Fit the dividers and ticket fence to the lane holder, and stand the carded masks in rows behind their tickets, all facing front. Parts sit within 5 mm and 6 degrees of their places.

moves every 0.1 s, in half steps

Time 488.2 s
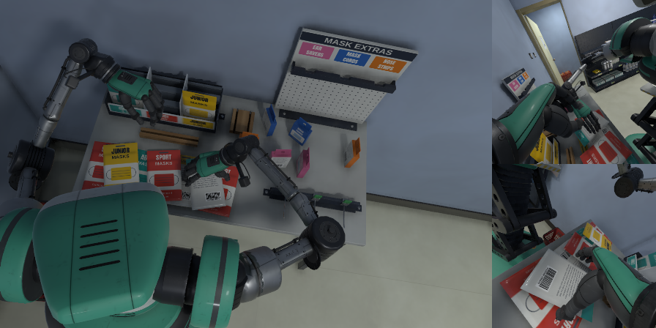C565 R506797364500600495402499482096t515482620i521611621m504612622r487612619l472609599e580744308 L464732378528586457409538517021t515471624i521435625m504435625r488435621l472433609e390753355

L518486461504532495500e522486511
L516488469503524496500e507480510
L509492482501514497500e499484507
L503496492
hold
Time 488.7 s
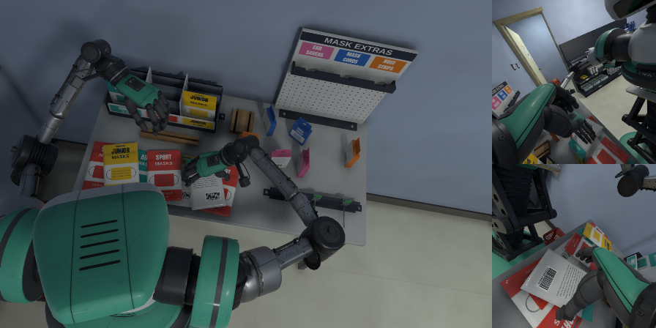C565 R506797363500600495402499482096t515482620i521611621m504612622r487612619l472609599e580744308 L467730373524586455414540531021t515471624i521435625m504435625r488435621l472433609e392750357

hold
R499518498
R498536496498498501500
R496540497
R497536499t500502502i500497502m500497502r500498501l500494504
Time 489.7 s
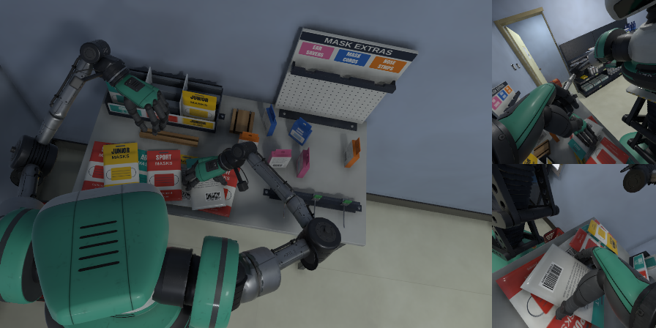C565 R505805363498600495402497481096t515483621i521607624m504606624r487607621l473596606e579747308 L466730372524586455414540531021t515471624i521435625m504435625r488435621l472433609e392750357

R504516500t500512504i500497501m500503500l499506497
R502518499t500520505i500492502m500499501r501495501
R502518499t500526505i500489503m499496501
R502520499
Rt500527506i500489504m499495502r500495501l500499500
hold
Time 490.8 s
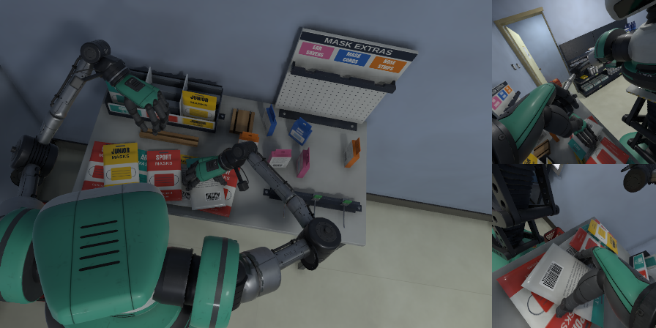C565 R506805363498600495402497481096t516486622i521607624m505608624r487607621l472601603e579747308 L466730373524586455414540531021t515471624i521435625m504435625r488435621l472433609e392750357

R501482497
R500458500500500500500
R494440501507494505500e508476498 L499498498500502500500
R489438501512488510500
R485452501516484514500 L500500500
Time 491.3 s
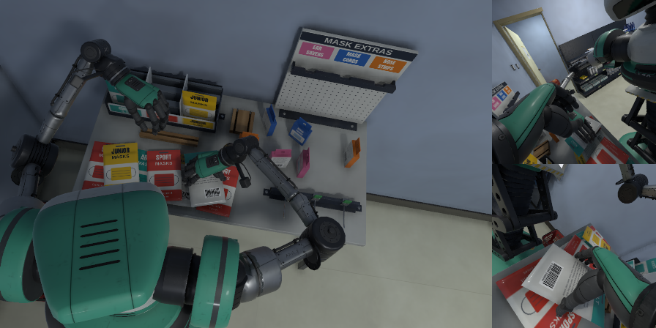C565 R504794363495600499403495477096t516487623i521607624m504608624r487607621l472601603e580743308 L466730373523586455414540532021t515471624i521435625m504435625r488435621l472433609e392750357

R483466502519480519500t499524505i499487504m501494501r501493502
R481474503522478520500
R479476504522478520500
R481476503521480519500
R481476503521480519500 L497500499
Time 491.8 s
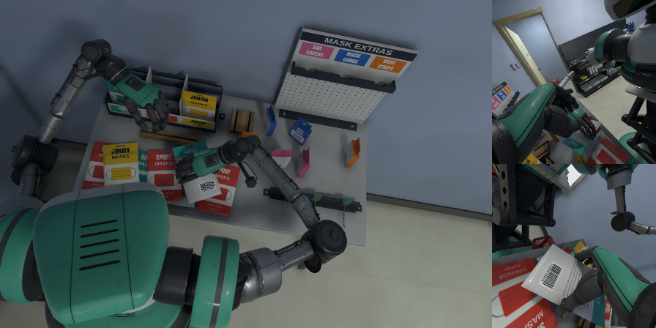C565 R499786365476596515411484457096t516486622i521607624m504607625r487606621l472601603e581744306 L466730373523586455414540532021t515471624i521435625m504435625r488435621l472433609e393750357

R482476505522478520500
R479476504520478521500
R482476505520478521500t498525505m500495500r500495502
R482476505522478520500
R482478505521480519500
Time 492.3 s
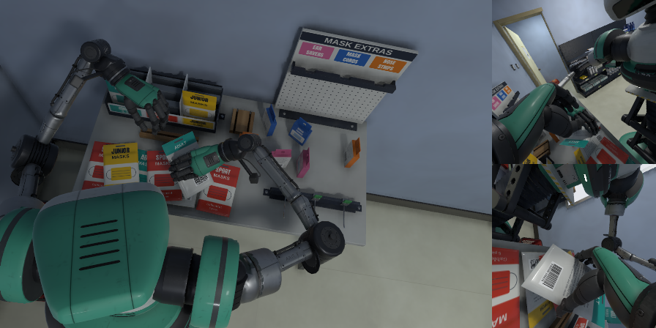C565 R493779366454585526426479436096t515486622i521607624m504607624r487607621l472601603e580746306 L466730373523586455414540532021t515471624i521435625m504435625r488435621l472433609e392750357

R480478506521480519500
R479478504522478520500r501496501
R480478506522478520500e492508511
R480478506521480519500
R480476506521480519500
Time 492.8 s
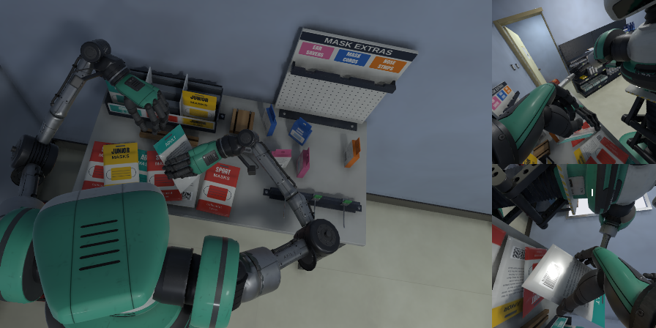C565 R487773368434568530444481419096t515486622i521607624m504607624r487607621l472601603e578749309 L466730373523586455414540532021t515471624i521435625m504435625r488435621l472433609e392750357

R482478505522478520500
R480478506522478520500
R479478507522480520500
R479478507521480519500
R481478507521478519500
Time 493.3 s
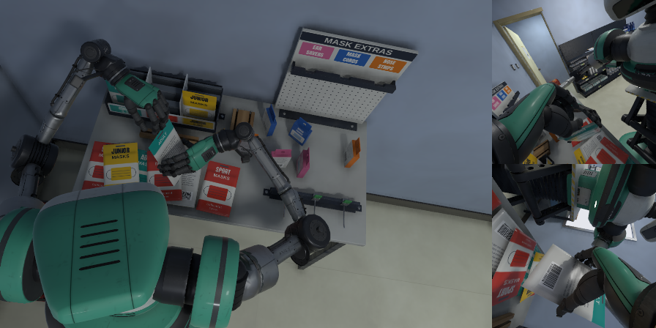C565 R481766370417548527464490407096t515486622i521607624m504607624r487607621l472601603e573754313 L466730373523586455414540532021t515471624i521435625m504435625r488435621l472433609e392750357

R481478507521480519500
R483482506517484516500
R487486505514486513500
R492492502
hold
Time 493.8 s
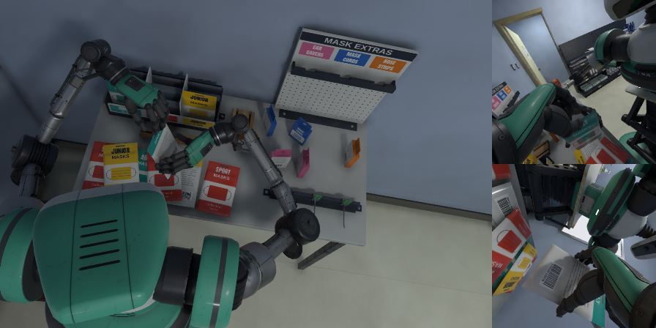C565 R477761371408533520479499402096t515486623i521607624m504607624r487607621l472601603e568757318 L466730373523586455414540532021t515471624i521435625m504435625r488435621l472433609e392750357

R499498498500500500500
hold
hold
R500500500
L500506496499502503500t500498500i500501500r500501500l500502500
L502516490497504504500t500491498i500505499m500502500
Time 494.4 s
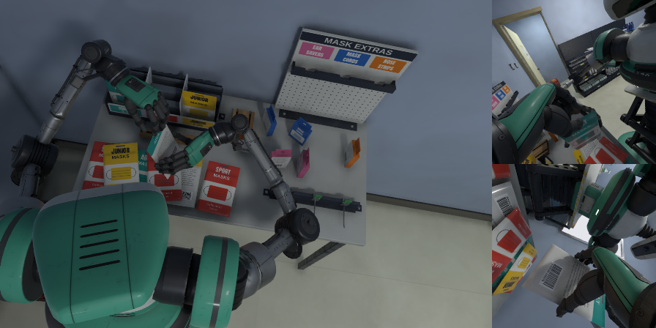C565 R476761371408533520479499402096t515486623i521607624m504607624r487607621l472601603e568757318 L466731372522586454414539532020t515470624i521436625m504435625r488435621l472434609e392750357

L505526488497504504500t500496500i500505500m500504500r500505500l500505500
L509534491t500497500i500504500m500504500l500505500
L509534495i500504500m500504500r500505500l500505500
Rt500525505i500486504m501495501r500497501 L507532496t500498500i500505500m500504500r500505500l500505500
L505524497t500498500m500505500r500505500l500505500
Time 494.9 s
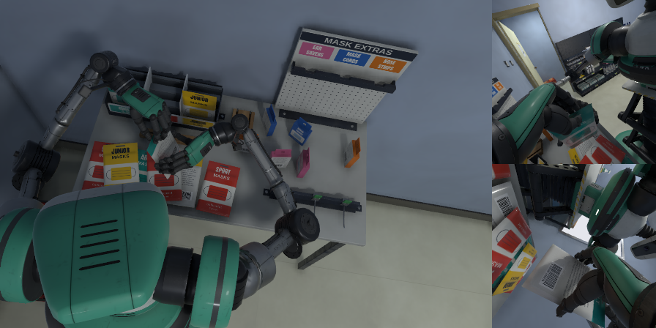C565 R476761371408533520479499402096t515486623i521607624m505607624r487607621l472601603e568757318 L468740370520586453414539533008t515465624i521443625m504442625r488443622l472441609e392754355

L504514498t500497500i500504500m500505500r500505500l501505500
L502504499i500505500m500505500r500505500l501505500
Lt500497500i500505500m500505500r500504500
Lt499497500i500501500l500502500
Lt500496499i500503499m500500499r500504500l500504500
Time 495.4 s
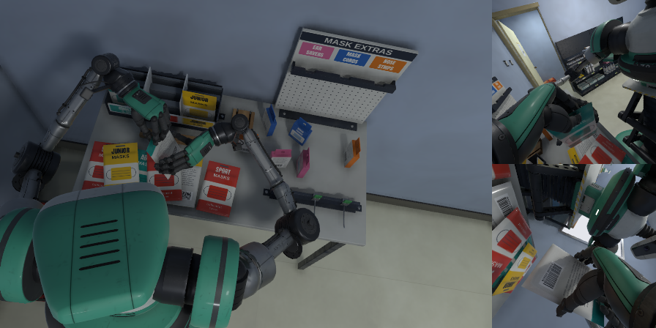C565 R476761371408533520479499402096t515487623i521607624m505608624r487608621l472601603e568757318 L469741370520586453414539533000t515463624i521447626m504449625r488449622l473447609e392755355

Lt501488496i500507497m501501499
Rt500512503i500493502m500497500r500498501 Lt502482493i499512495m501503498
R500496500t501500500i500501500m500499500r500499500 L500498500t502482492
Rt500499500m500501500r500501499l500501499 L499494498t502481492i499513494m500505498r501504498l500501500
R500494500t500499499i500501499m500502499r500502499l500502499 L499494498
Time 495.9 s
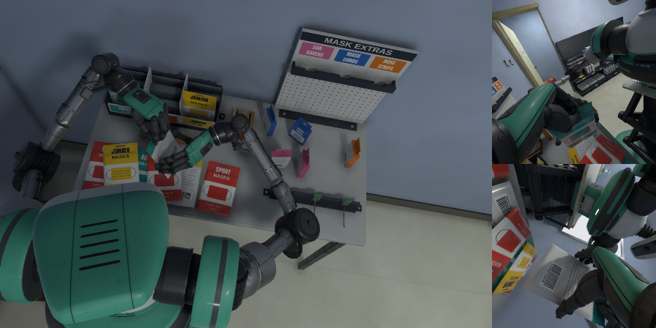C565 R476761371408533520479499402096t515484622i522608623m505609624r487609621l472602603e568757318 L468740370520586453414539533000t516460623i522448625m504449624r488452622l473451609e392755355

R505496497499502498500t500499499i500502499m500503498r500503499l500503498 L487492502
R517498494495506496500t500497498i500503498m500503498r500503498l500504498e518486486 L468486508r500502499
R517504494488512490500t500496498i500503498r500503498l500504498 L456480516499492503500
R505514493481518485500 L456478523499480503500
R495522494477522482500t499499499m499500500l500502499 L461478529499470503500
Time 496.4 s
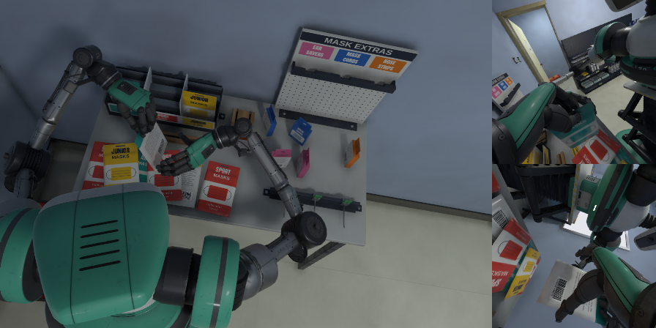C565 R479763370414543525468492406096t515480620i522611621m505612622r487613618l471607600e572754315 L460736374524586455411538524000t516461624i523448625m504450624r487452622l473451609e387753354

R491526496477524481500t499500500l500502499 L471482531498464501500
R492524497477524481500t500501500 L478484532498464501500
R494524496478524480500t500501500 L480484531499464503500
R494524496478522480500i499500500 L480484531499462503500
R491524496477522481500 L479484529499462503500
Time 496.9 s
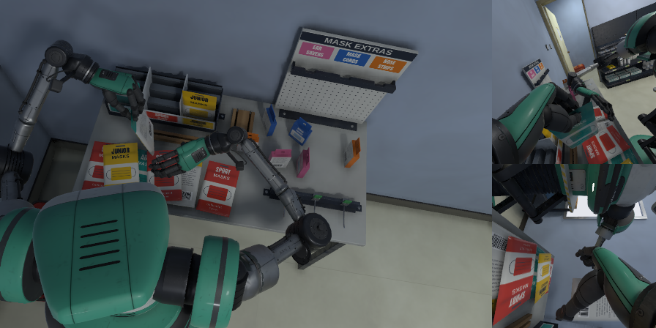C565 R477771369431565531446481418096t515482620i521612621m504612622r487613618l471609599e574752313 L454732383536586464407535492000t516461624i523448625m504450624r487452622l473451609e377752351

R492524497477524482500 L479486529499464503500
R492524497477524482500 L479486529499464503500
R492524497478524480500e502484508 L481484528499462503500
R490524498478524480500e501484511 L481484528500462500500
R490524498477522481500e497488513 L479484529500464500500t500482493i497513495r501503498e468486485
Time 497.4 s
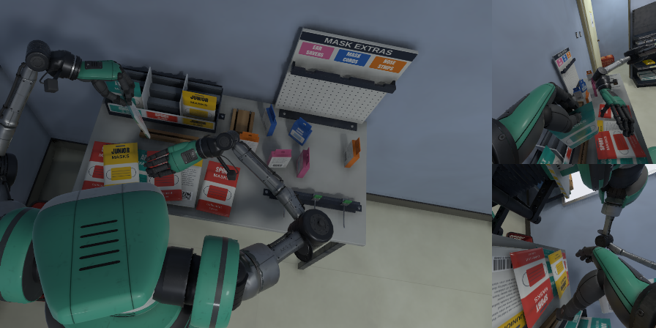C565 R476779369452583529425478437096t515482620i521612621m504612622r487613618l471609599e574749314 L449728392544587477415533460000t516461624i523448625m504450624r487452622l473451609e369750347

R490524498477522482500 L479484529499464503500
R491524500479524481500 L482484530499462503500
R492526497478524480500 L483484529499462503500
R490526498477524481500 L481484528499464503500i499514494r500501500
R490526498477524481500 L481484528499464503500
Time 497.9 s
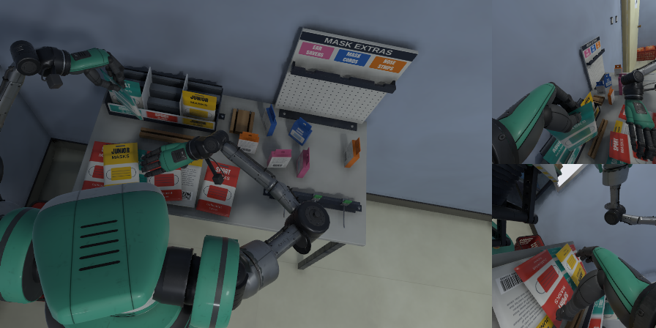C565 R474786368474595518410483460096t515482620i521612621m504612622r487613618l471609599e572747319 L444724400547588492432530433000t516461624i522448626m504450624r488452621l473451609e362746344

R491526500477524481500 L482484530499462503500
R491526500479522481500 L482484530501462502500
R491526500479522481500 L482484527501464502500t501481492r501503498
R491526500477524481500 L481484528499462503500
R491524500479522481500 L482484532499462503500
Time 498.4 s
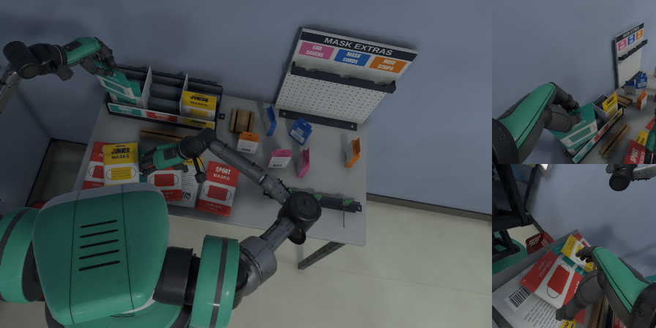C565 R473794367494600500402494483096t515482620i521612621m504612622r487613618l471609599e567747325 L438720409545589507459528413000t516461624i523448626m504450624r488452621l473451609e360741343

R493520499484518486500 L484484535499464503500
R496514500488512490500 L492486554497470504500i497514494r500502499
L500492583496480502500
L509498601495488503500
L514504605495496503500
